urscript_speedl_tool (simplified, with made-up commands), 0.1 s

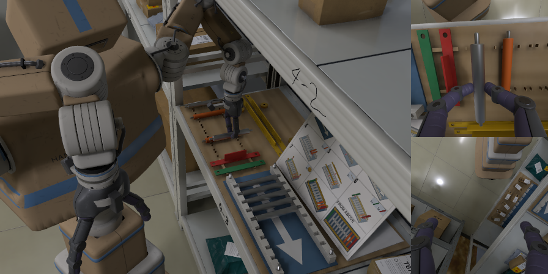R -153 593 450, 0 100 0, 67 0 74, 126, tips 0 -74 146, 0 74 147. L 92 963 1187, 1 100 -2, -31 3 95, 12, tips 0 14 145, 0 -15 146. Base. Camera 1046, 0 64 77, 100 0 0

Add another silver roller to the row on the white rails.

right: speedl(in_tool([0.000, 0.000, 0.000, 0.00, 0.00, 0.00]), a=5)
right: rq_move(0)
right: set_thumb([0.000, 0.000, 0.000])
right: set_index([0.000, 0.000, 0.000])
left: speedl(in_tool([-0.014, -0.277, -0.008, 0.00, 0.00, 0.00]), a=5)
left: rq_move(255)
left: set_thumb([0.000, 0.000, 0.000])
left: set_index([0.000, 0.000, 0.000])
set_base([0.000, 0.000, 0.00])
